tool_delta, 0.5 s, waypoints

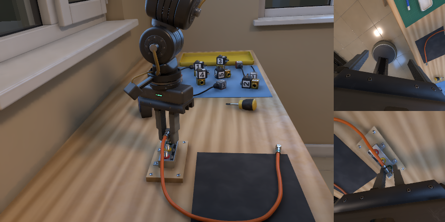R -16 319 585, 0 100 0, -83 0 55, 21. L 346 65 182, 0 100 0, -60 0 80, 110. Camera 370, -3 40 91, 100 6 0

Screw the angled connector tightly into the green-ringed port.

R499500500500500407501 L500500500
